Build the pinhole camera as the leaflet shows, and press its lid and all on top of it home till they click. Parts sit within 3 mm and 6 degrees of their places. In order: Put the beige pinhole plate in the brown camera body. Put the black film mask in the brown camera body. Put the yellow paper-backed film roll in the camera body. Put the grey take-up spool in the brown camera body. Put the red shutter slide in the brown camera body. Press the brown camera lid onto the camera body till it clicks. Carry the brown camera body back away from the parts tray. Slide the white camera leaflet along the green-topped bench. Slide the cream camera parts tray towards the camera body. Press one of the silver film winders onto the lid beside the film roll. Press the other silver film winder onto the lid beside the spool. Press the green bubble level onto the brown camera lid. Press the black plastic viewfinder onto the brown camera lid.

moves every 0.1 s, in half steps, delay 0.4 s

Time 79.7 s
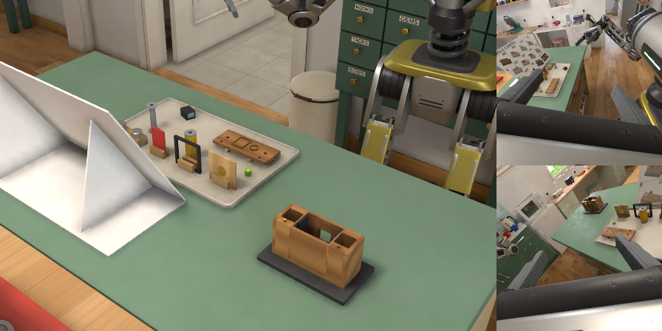C535 R509628588527525407407531481110e541661669 L612596541411526539546538580110e680651516

hold
B505500503
B516500510
B532501520
B546501529
B554501534
B557502536
R500500500 B555502534
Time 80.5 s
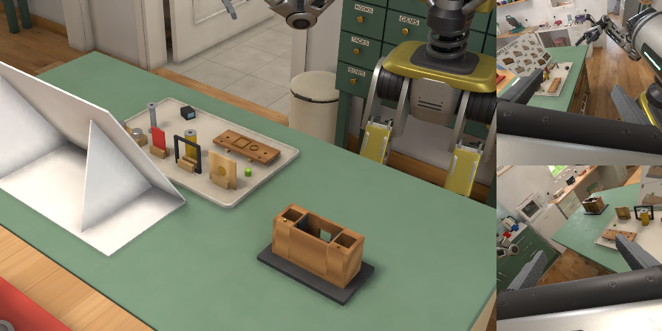C535 R508628583529524407407531479110e539661666 L611596538411526537544538581110e680651514

B547502530
B534501522
B518500512
hold
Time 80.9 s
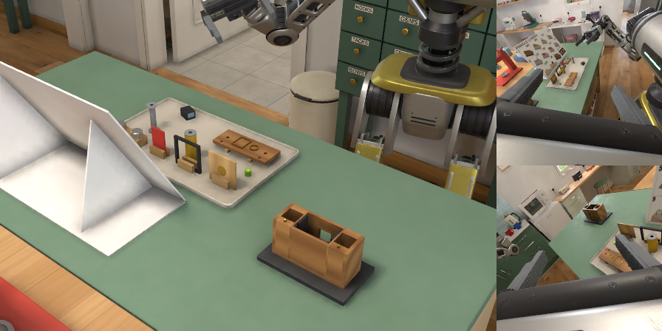C535 R501628550538525411410531470110e525661638 L608596516407526528536538585110e679651501

hold
hold
hold
hold
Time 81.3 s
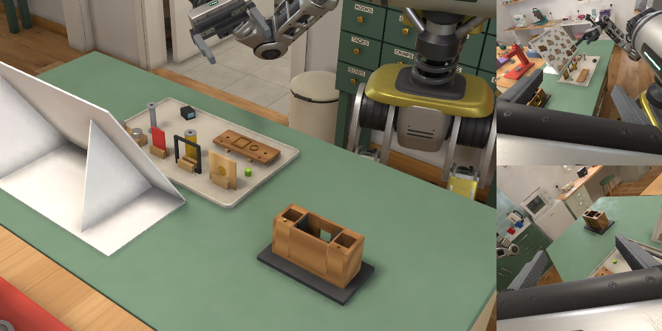C535 R499628532543525413412532465110e516661617 L608596503406526523531538587110e680651491

hold
E498500
E481500
E452500
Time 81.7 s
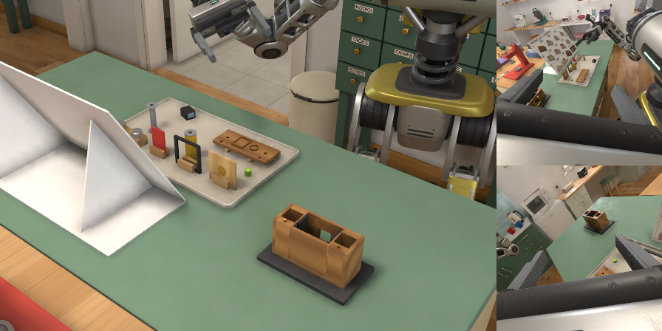C535 R499628533543525413412531465110e516661618 L608596504406526523532538587110e680651492

E422500
E406501
E413501
E440500
hold
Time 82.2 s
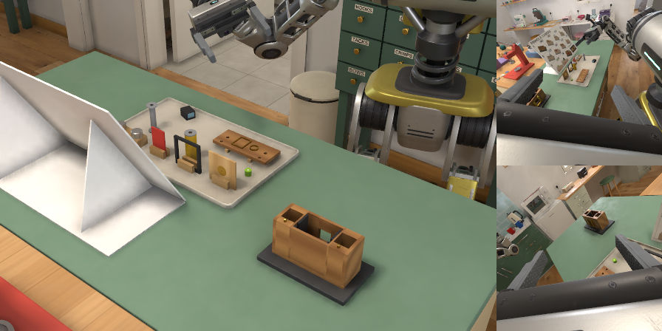C535 R499628533543525413412531465110e516661618 L608596504406526523532538587110e680651491

hold
hold
hold
hold
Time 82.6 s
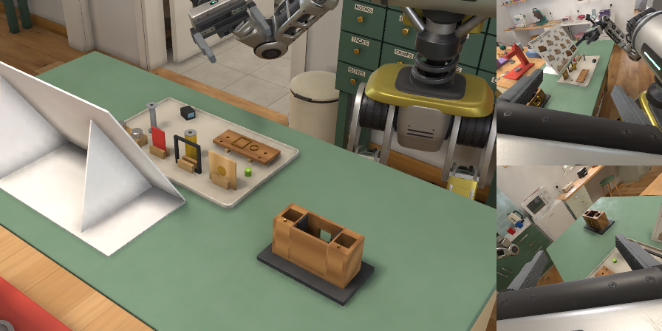C535 R499628533543525413412531465110e516661618 L608596504406526523532538587110e680651491

hold
R476518478504504500472
R451536456508508502500
R436550438514514503500
R431554431518518505500
R439554431522522505500
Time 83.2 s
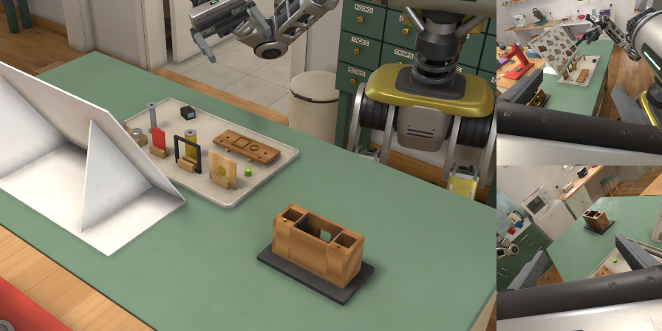C535 R499628533543525413412531465110e516661618 L608596504406526523532538587110e680651491

R455548437524526506500
R476538448527530508500
R494528460528530506500
R505520469528528506500
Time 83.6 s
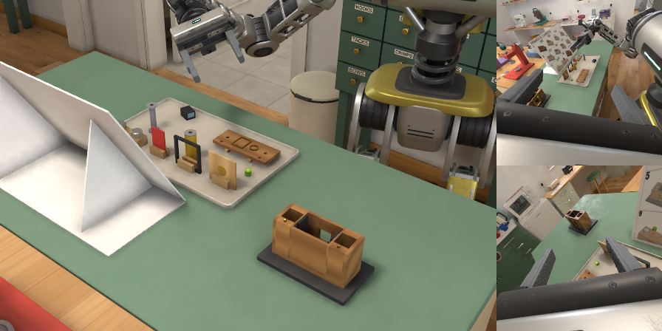C535 R487638521535534413408532476082e508658614 L608596504406526523531538587110e680651491

R510516473527528508500
R513516475527528508500
R516514475527528505500
R516514475527528505500
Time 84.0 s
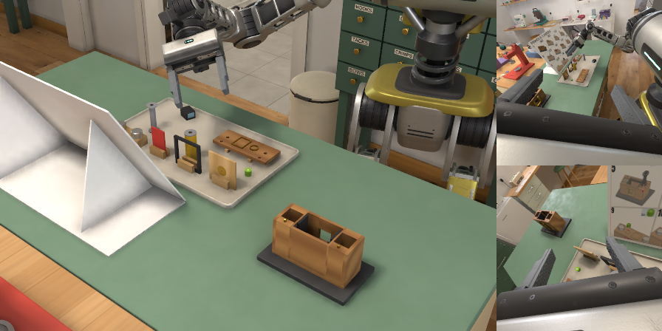C535 R481646510516552416405530500082e501651613 L608596504406526523531538587110e680651491

R515514476527526505500e444422456
R513512480523524503500e451420456
R510510485519520503500e465434456
R506510489518518505500e481480447
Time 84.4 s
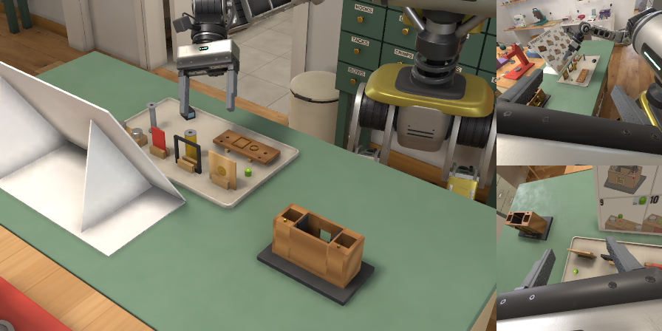C535 R484650504497568427406523525082e491641610 L608596504406526523531538587110e680651491

R508516489520520504500
R514524483523522503500
R514536483519518503500
R509548487514514503500
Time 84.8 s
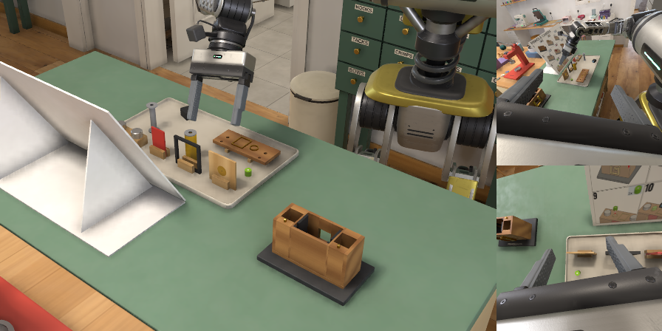C535 R486652499482579441411513544082e481625601 L608596504406526523531538587110e680651491

R505538496
R504516497502502501500
hold
hold
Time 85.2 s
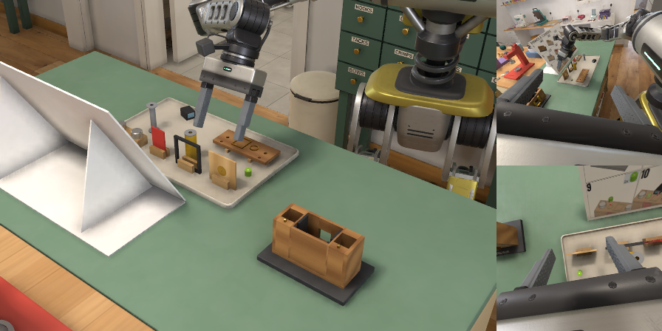C535 R488657496472586457419503558082e482634585 L608596504406526523531538587110e680651491

R500512500
R501524503
R501526503
R500522500
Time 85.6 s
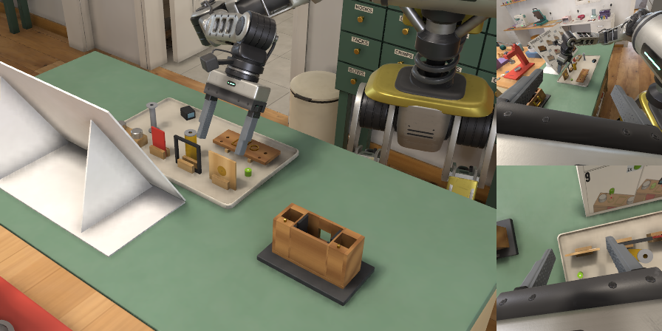C535 R489662496470587461421500561082e483637582 L608596504406526523532538587110e680651491

R500520500
R500518500
hold
R500504500
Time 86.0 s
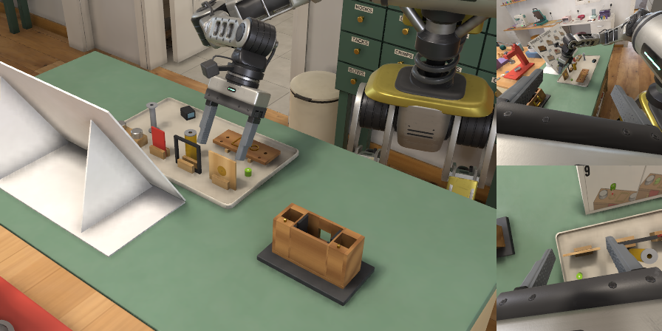C535 R489666496470587461421500561082e484638583 L608596504406526523532538587110e680651491

hold
R500500500500500500460
R500500500500500500460
R500500500500500500460
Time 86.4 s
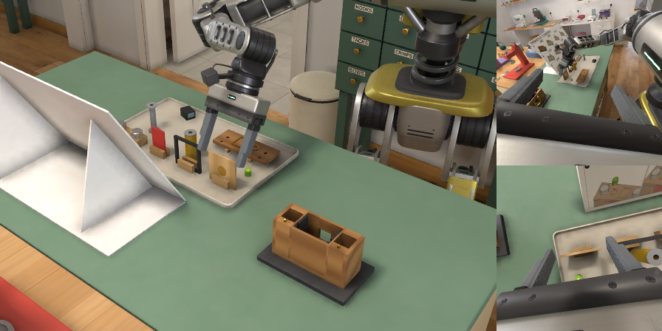C535 R489669496470587461421500561082e484638584 L608596504406526523532538587110e680651491

R500500500500500500490
R500500500500500500490
R500500500500500500490
hold
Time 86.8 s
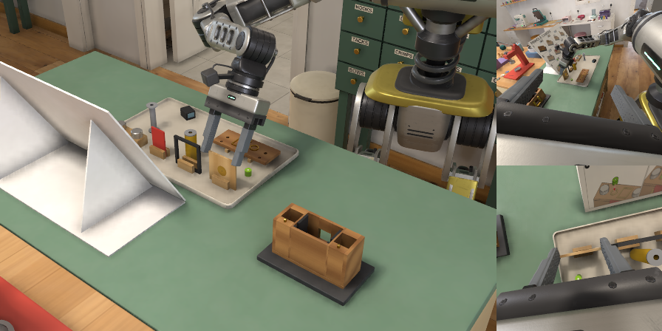C535 R489669496470587461421500561065e484639584 L608596504406526523532538587110e680651491

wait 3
R500482500
R500464500
R500456500
R501454498
R504442493
R512430486
R526428469e499484429
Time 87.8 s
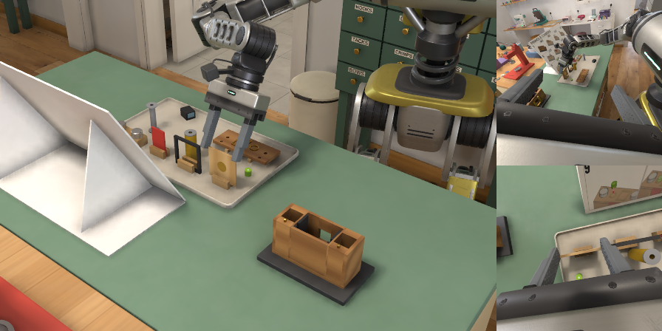C535 R489666496470587461421500561065e484638583 L608596504406526523532538587110e680651491

R541434449e502474412
R554452434e507462404
R563474425e511458408
R565488421e518458412
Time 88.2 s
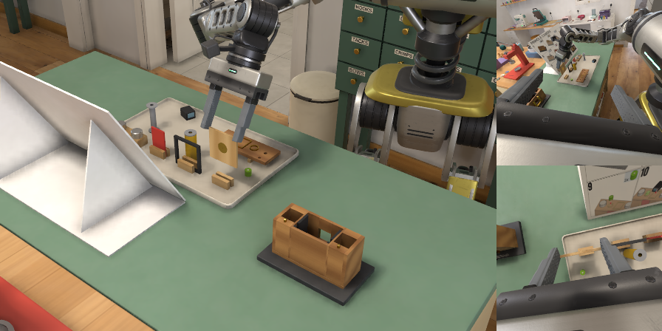C535 R490653495470587461421500561065e483636577 L608596504406526523532538587110e680651491

R566494420e524458418
R566498420e536466417
R568500421e543476421
R568500421e548472424
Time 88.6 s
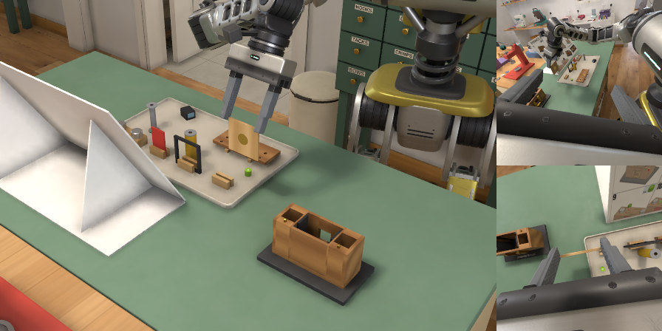C535 R501643482469587461421499561065e484628558 L608596504406526523531538587110e680651491

R564500423e552472428
R560504426e558484434
R557510433499500497500
R545522447
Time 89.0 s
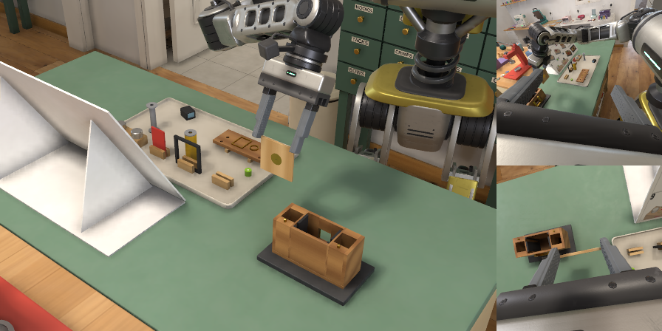C535 R515643465469587461421499561065e492621540 L608596504406526523532538587110e680651491

R531530464
R514524483
R505508496500500500500
hold
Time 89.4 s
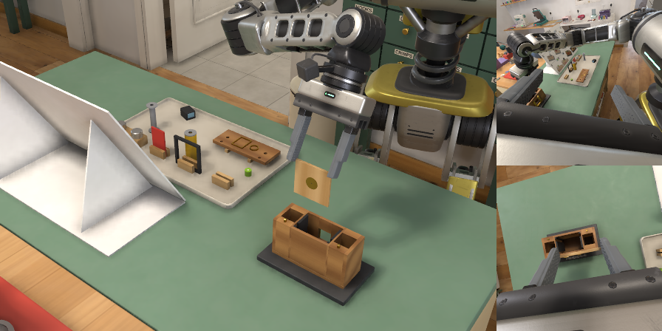C535 R528643449470587461421500561065e504617526 L608596504406526523531538587110e680651491

hold
hold
R498504499
R497506501499500502500
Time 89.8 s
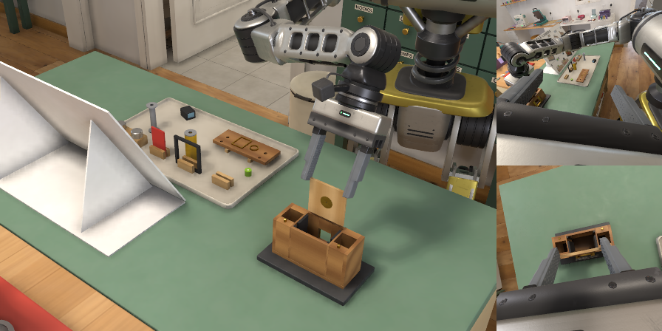C535 R532648444470587461421500561065e508618522 L608596504406526523532538587110e680651491

R499508502
R502508501
R500510500
R500510500
R500510500
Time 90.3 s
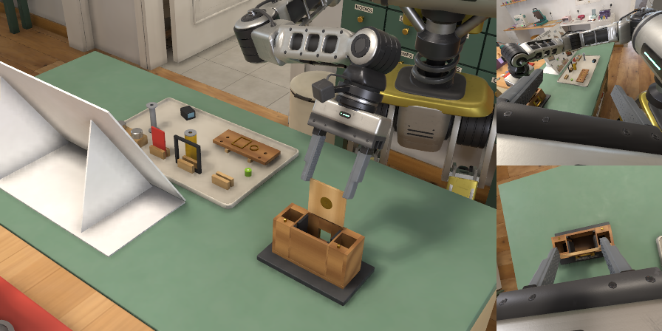C535 R532648444469587461421500561065e508619522 L608596504406526523532538587110e680651491

R500508500
R500510500
R500510500
R500510500
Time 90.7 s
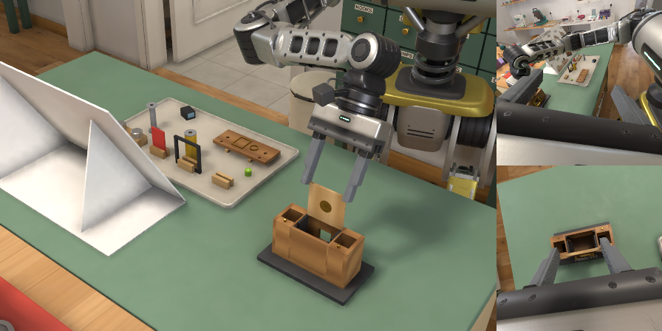C535 R532650444469587461421500561065e508620523 L608596504406526523532538587110e680651491

R500510500
R500510500
R500510500
R500510500
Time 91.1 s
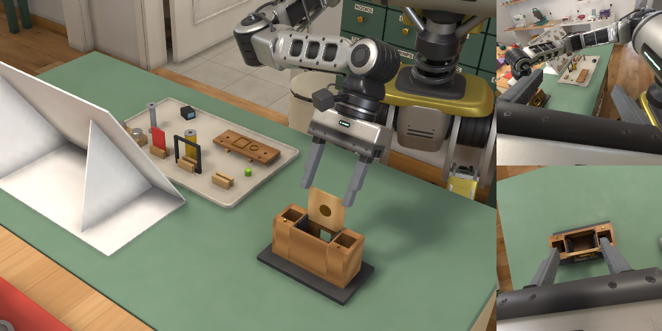C535 R532652444469587461421500561065e508621523 L608596504406526523532538587110e680651491

R500512500
R500512500
R499510502
R500510500
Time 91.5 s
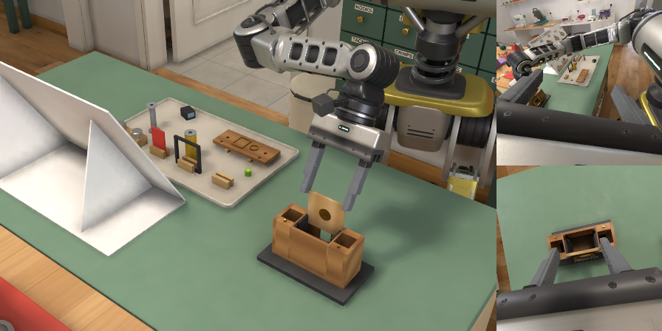C535 R532654444469587461421500561065e508622523 L608596504406526523532538587110e680651491

R500510500
R500512500
R500512500
R500510500
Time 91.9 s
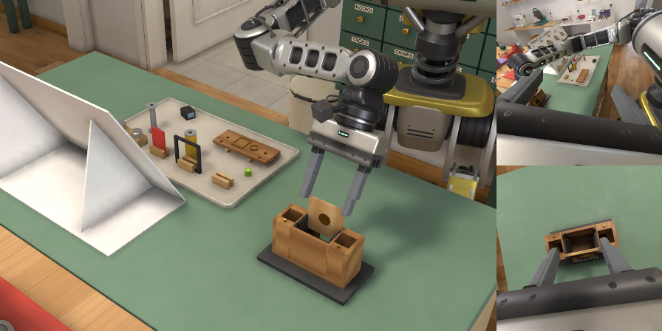C535 R532657445469587461421500561065e508623524 L608596504406526523532538587110e680651491

R500510500
R500512500
R500512500
R500510500
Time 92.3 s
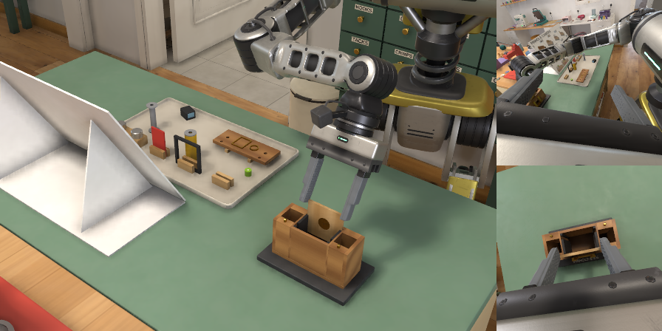C535 R532659444469587461421500561065e508624524 L608596504406526523532538587110e680651491

R500510500
R500510500
R500510500
hold
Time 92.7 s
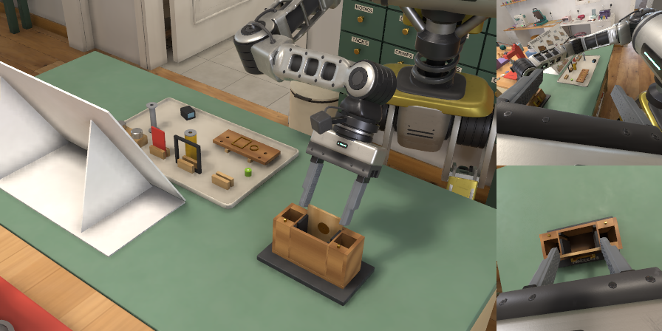C535 R532661445469587461421499561065e508625524 L608596504406526523532538587110e680651491

hold
hold
R500500500500502500511
hold
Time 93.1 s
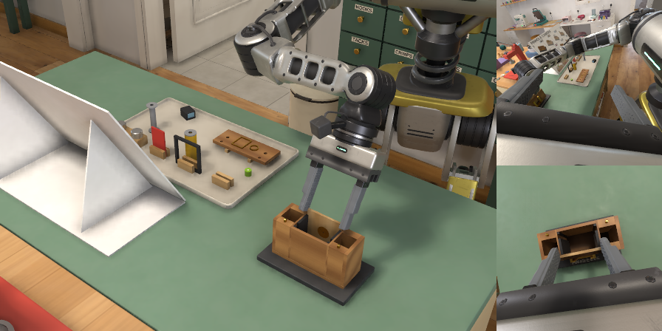C535 R532664444469587461421500561065e508626525 L608596504406526523532538587110e680651491

R500500500500500500500
hold
hold
hold
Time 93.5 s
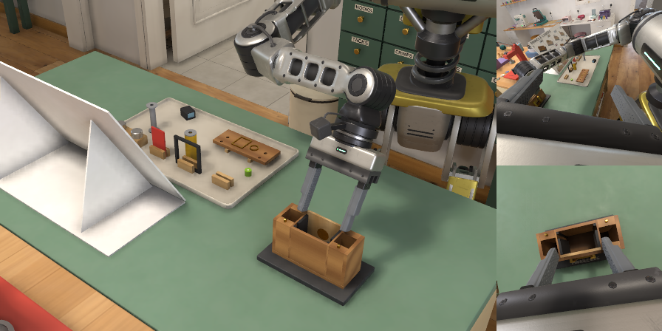C535 R532664444469587461422500562076e508626524 L608596504406526523532538587110e680651491

R490476510500500500506
R478456524
R457458547
R436478568
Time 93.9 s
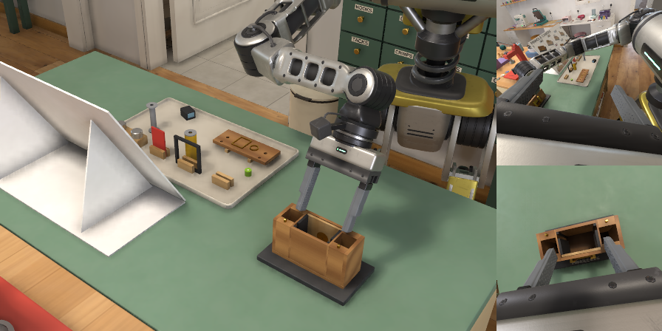C535 R532664444469587461421500562076e508626524 L608596504406526523532538587110e680651491

R425492580
R424498582
R424500582500498500500
R424500582
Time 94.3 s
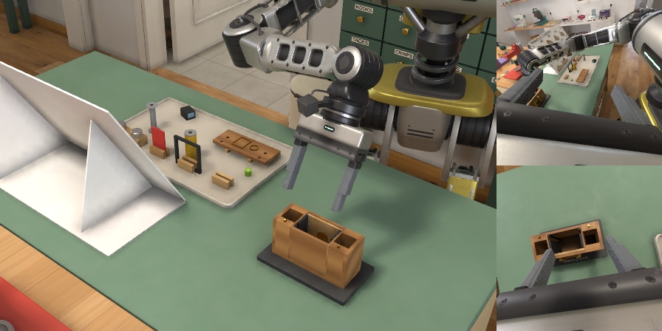C535 R526657452469587461421500562082e503624528 L608596504406526523532538587110e680651491

R424502582
R425502580
R425502580
R426502583500500500500
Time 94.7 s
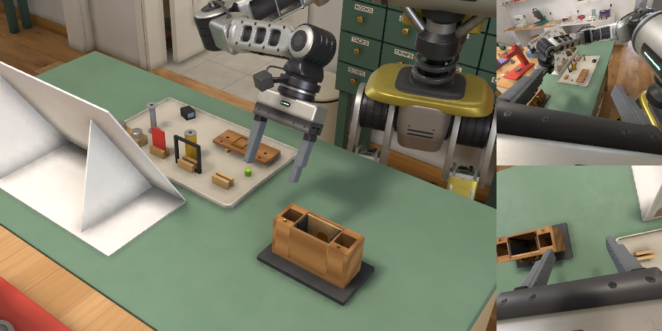C535 R509656469469586460421500561082e488624546 L608596504406526523532538587110e680651491

R425502580
R426502578
R431506574
R435512570
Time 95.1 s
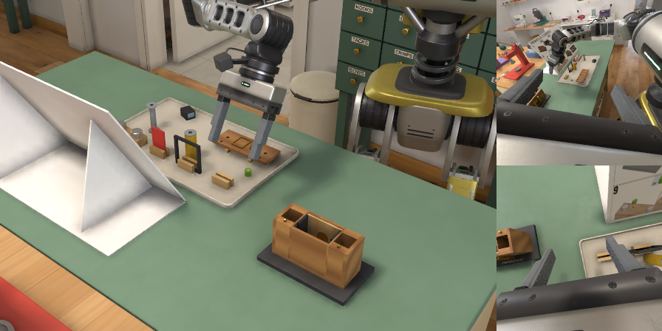C535 R493656486469586460421500561082e479621569 L608596504406526523532538587110e680651491

R449522557499500502500
R463528539
R480520521
hold
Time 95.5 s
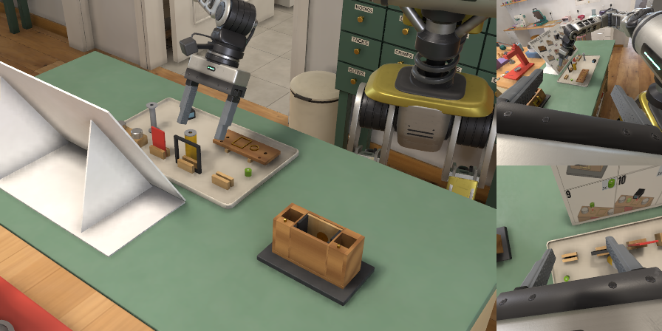C535 R478657502469586460421500561082e477612592 L608596504406526523532538587110e680651491

hold
hold
R500512500
R499524502501500498500
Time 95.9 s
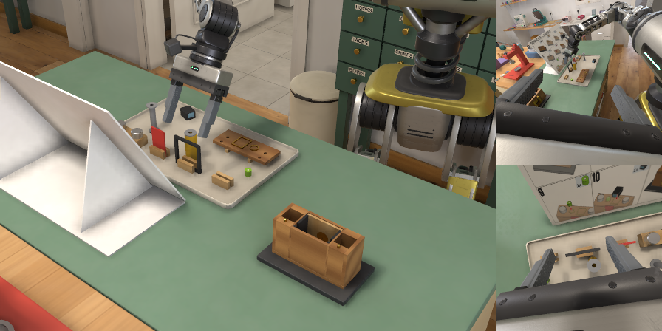C535 R471662510469586459421500561082e479606603 L608596504406526523532538587110e680651491

R499528502
R500526500
R500522500
R500518500
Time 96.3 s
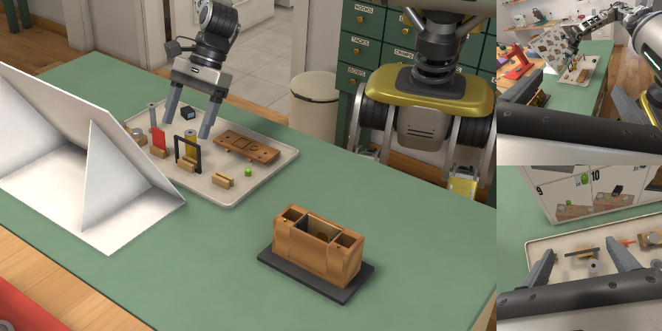C535 R471663510469586460421500561082e479606603 L608596504406526523532538587110e680651491

hold
R502504501
hold
R500500500500500500460
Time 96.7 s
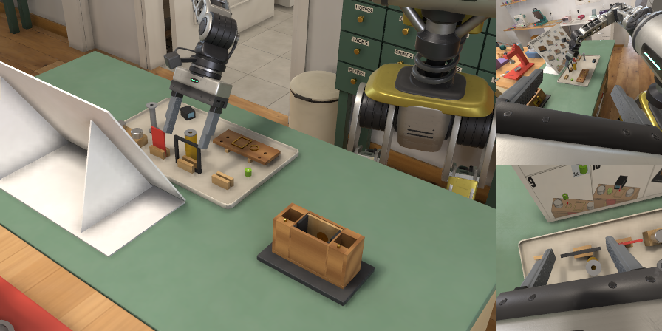C535 R471668510469586460421500561082e479607602 L608596504406526523532538587110e680651491

R500500500500500500460
R500500500500500500460
R500500500500500500490
R500500500500500500490
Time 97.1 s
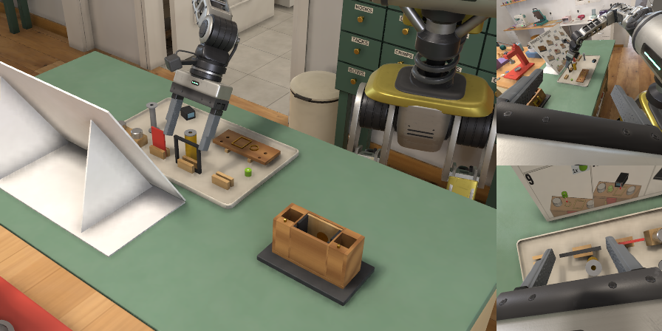C535 R471669510469586460421500561082e479607602 L608596504406526523532538587110e680651491

R500500500500500500490
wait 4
R500480500
R500460500
R500450500
R501448498
R508434489
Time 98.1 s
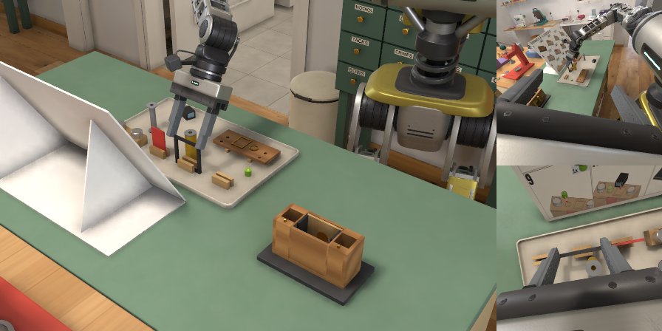C535 R471669510469586460421500561065e479607602 L608596504406526523532538587110e680651491

R519418474
R538424450
R554444429e483540405
R563468416e490540383
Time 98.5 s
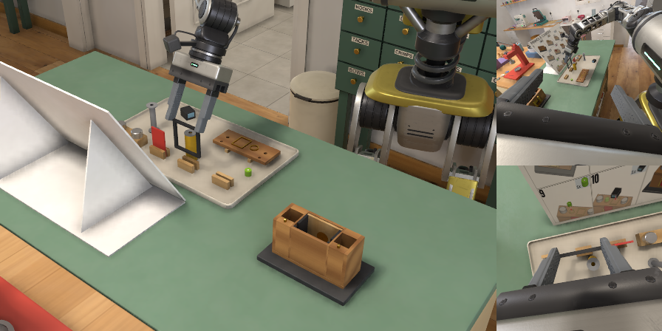C535 R471658510469586460421500561065e480605603 L608596504406526523532538587110e680651491

R566484411e500532377
R570494408
R570496408
R572498409
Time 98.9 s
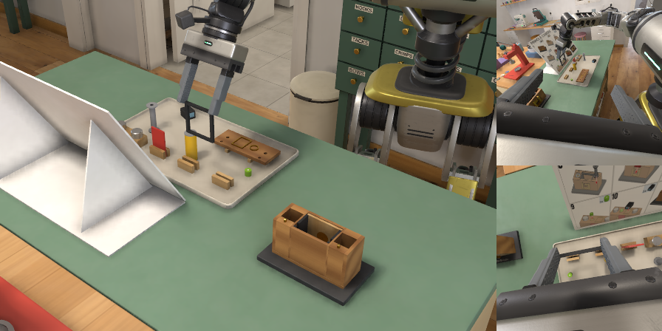C535 R481644498470586460421500561065e477611591 L608596504406526523532538587110e680651491

R572500409
R572500409
R569498410
R569498410
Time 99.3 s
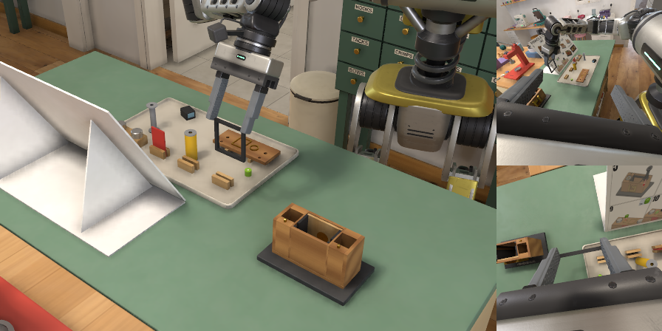C535 R495642479469587460421500561065e479617564 L608596504406526523531538587110e680651491

R568500412
R566504415
R560510423
R547520439497502501500
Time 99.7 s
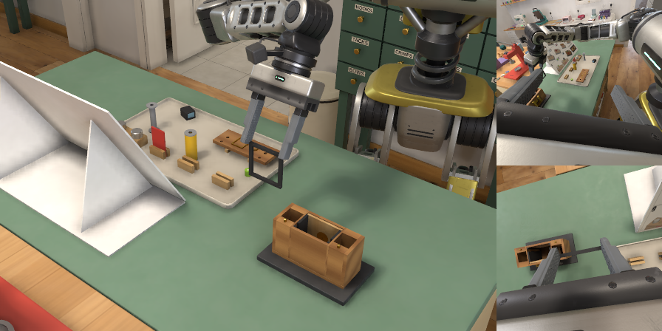C535 R510642459469586460421500561065e490618542 L608596504406526523531538587110e680651491

R533530456
R515524476
R504510493
hold
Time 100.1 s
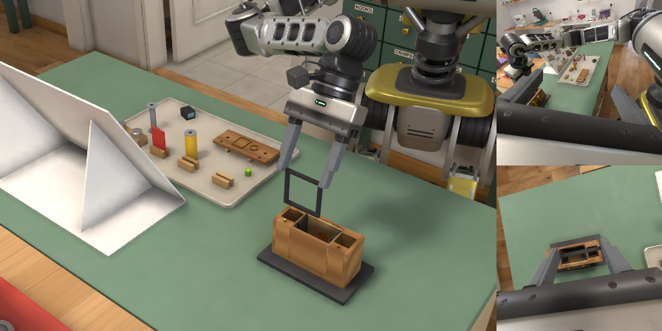C535 R524643442469586460421500561065e504617525 L608596504406526523531538587110e680651491

hold
hold
R500504500
R500508500
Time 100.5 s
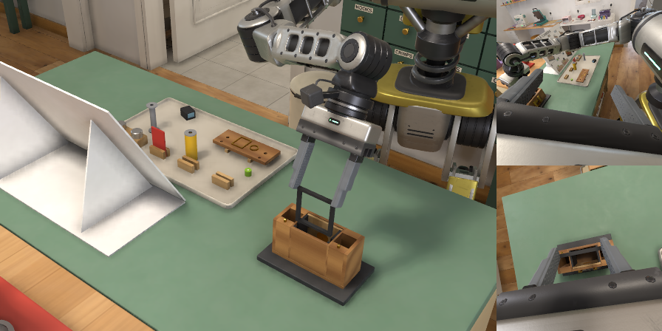C535 R527647438468586460421500562065e510618521 L608596504406526523532538587110e680651491

R500508500
R500508500
R500508500
R500508500
R500508500
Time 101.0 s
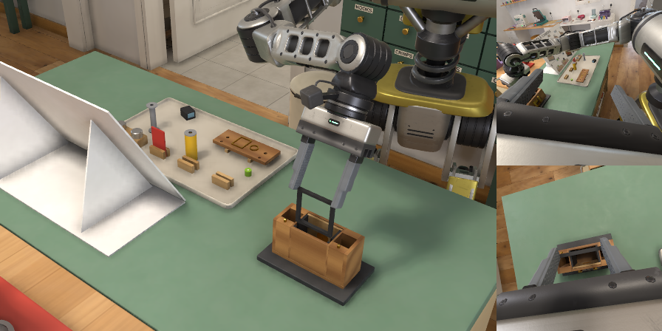C535 R527648438468586460421500562065e510618521 L608596504406526523532538587110e680651491

R500510500
R500510500
R500510500
R500510500
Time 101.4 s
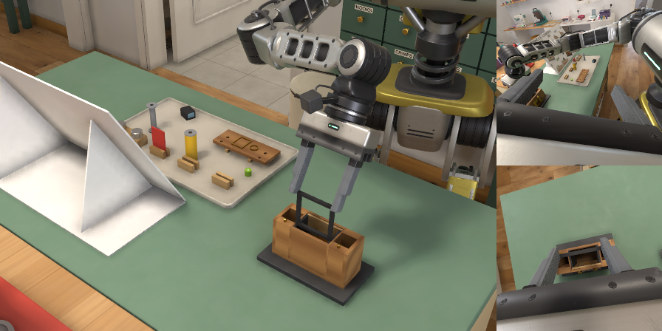C535 R527650438468586460421500562065e510619521 L608596504406526523532538587110e680651491

R502512501
R500512500
R500512500
R500510500
